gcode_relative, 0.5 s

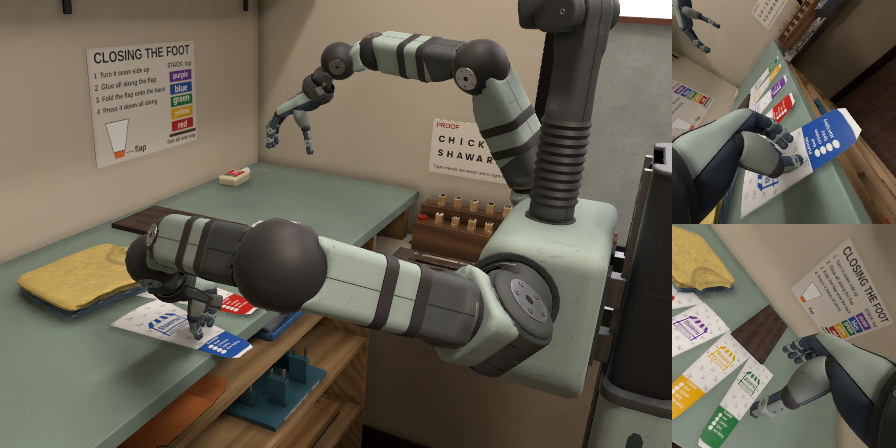R 592 -194 1028, 0 0 -100, 100 0 0, 79, tips 13 -6 104, 18 86 105, 3 86 105, -10 86 102. L 519 199 826, 4 -12 -99, -22 97 -12, 19, tips 12 -24 105, 17 -55 105, 4 -55 105, -10 -50 102. Base. Camera -26 896 1331, 39 -85 -35, -90 -44 4

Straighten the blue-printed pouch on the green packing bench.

T1 G91 G1 X-0.4 Y0.7 Z0.3 A0.0 B0.0 C0.0 S79.7
T2 G91 G1 X-33.3 Y19.2 Z2.6 A-19.0 B-4.1 C3.7 S26.8
T2 M100 (thumb) -0.3 4.7 0.4
T2 M100 (index) 0.0 -4.2 0.1
T2 M100 (middle) 0.0 -3.8 -0.1
T2 M100 (ring) 0.0 -10.3 0.0
